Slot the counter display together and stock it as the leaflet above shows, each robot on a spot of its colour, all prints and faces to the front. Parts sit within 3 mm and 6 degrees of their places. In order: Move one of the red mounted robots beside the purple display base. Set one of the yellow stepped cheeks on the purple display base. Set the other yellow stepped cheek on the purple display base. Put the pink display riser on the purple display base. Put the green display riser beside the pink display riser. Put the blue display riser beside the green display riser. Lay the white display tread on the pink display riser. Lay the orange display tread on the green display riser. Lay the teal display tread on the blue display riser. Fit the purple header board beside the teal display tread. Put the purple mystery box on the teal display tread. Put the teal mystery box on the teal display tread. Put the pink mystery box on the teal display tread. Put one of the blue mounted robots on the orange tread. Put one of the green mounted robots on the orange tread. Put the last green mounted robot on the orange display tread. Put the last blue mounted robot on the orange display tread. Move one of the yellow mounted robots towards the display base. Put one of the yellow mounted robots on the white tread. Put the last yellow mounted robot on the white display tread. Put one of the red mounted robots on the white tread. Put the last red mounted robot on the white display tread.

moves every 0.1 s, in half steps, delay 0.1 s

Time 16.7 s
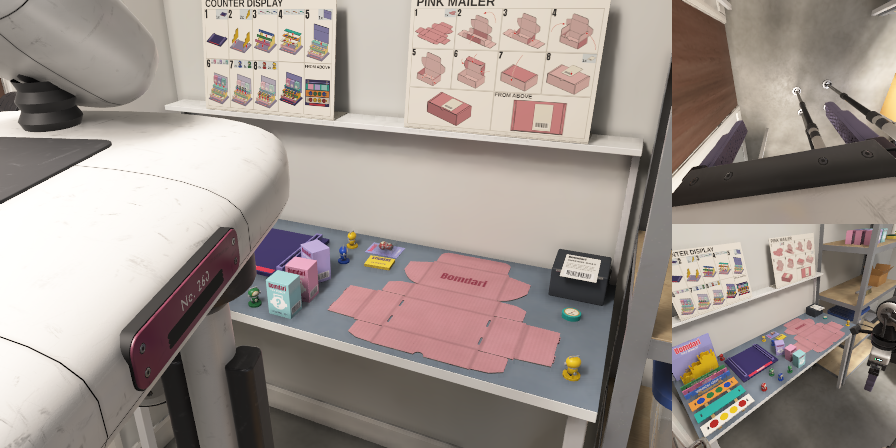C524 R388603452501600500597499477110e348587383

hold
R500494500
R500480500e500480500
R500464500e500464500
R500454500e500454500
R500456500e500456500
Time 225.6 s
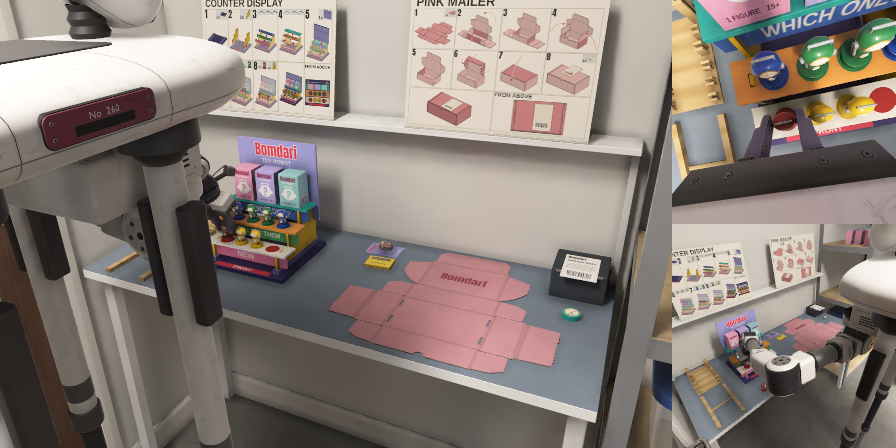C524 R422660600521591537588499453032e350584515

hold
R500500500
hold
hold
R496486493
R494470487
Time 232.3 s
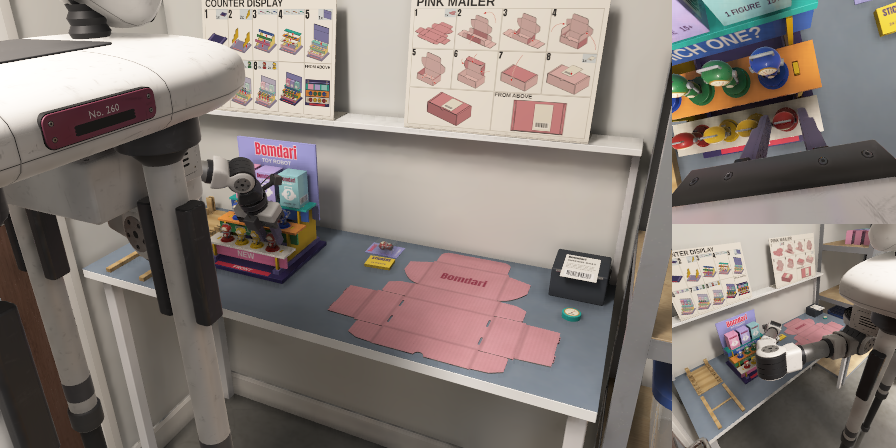C524 R453660583521590537589499454038e360584528

hold
R496486493e493496492
R491470486e489486485
R490458482e485474480
R487450481500502500532e484468476
R474442477e475466462
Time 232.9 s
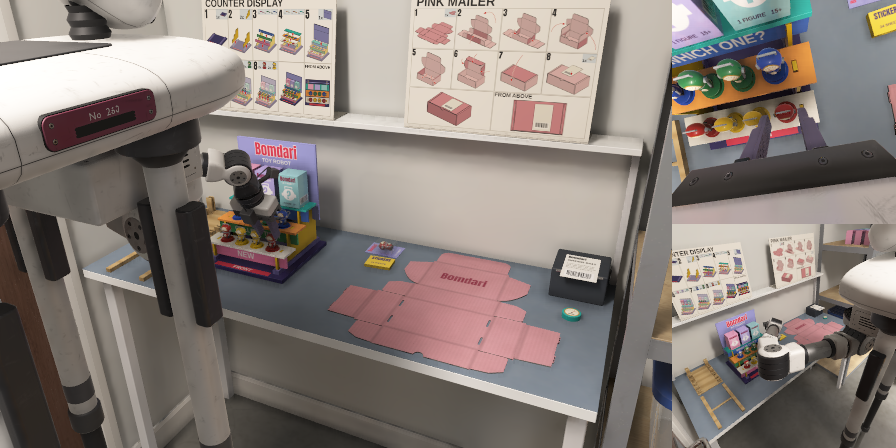C524 R451651578521590537588499453038e357580524

R456434474
R443438474
R441448479
R453464486
R468476492
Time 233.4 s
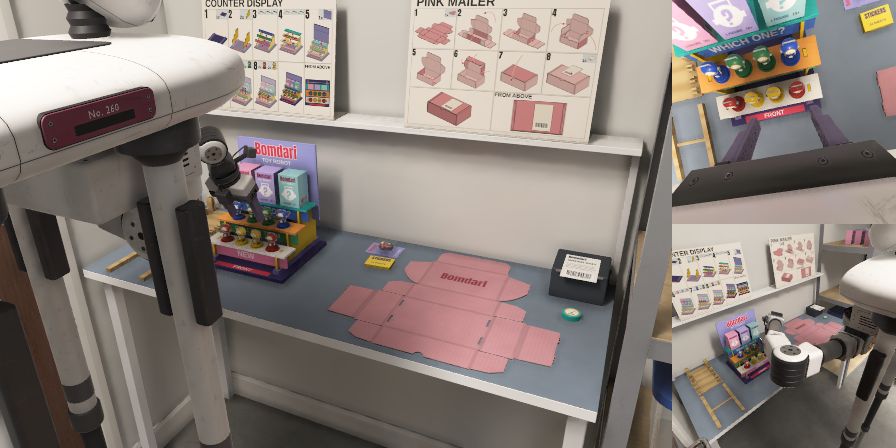C524 R438638573521590538588499453070e348572508

R484488495
hold
hold
hold
hold
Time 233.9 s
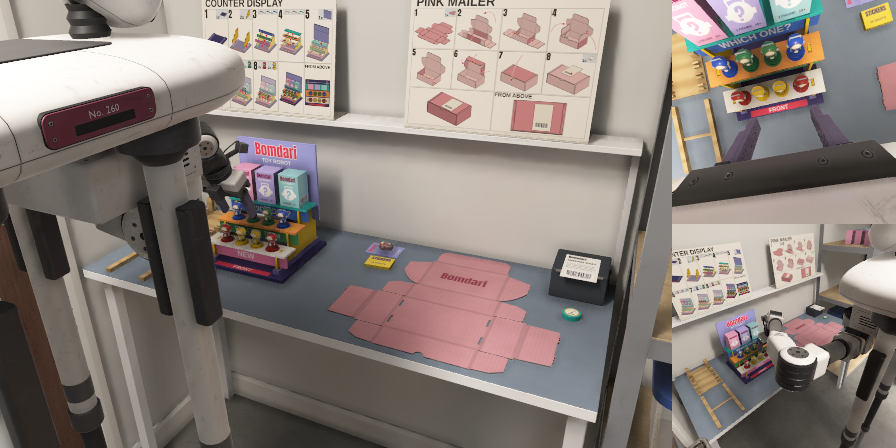C524 R436636573521590537588499453070e347571505

hold
hold
hold
hold
hold
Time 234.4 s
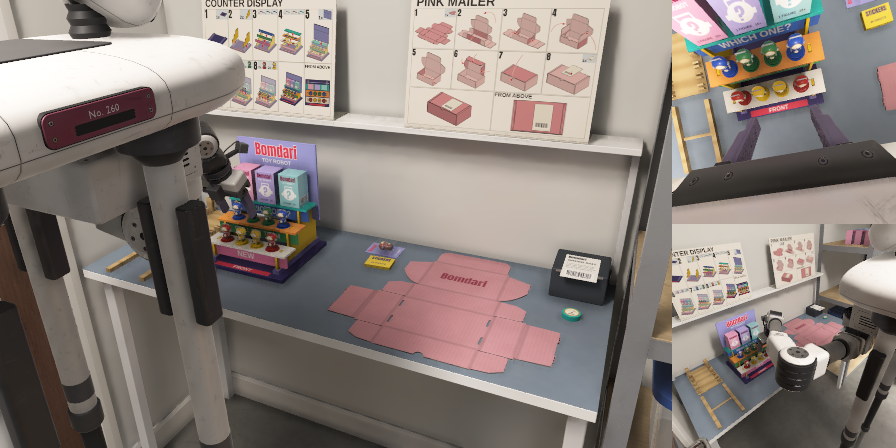C524 R436636573521590537588499453070e347571505

done
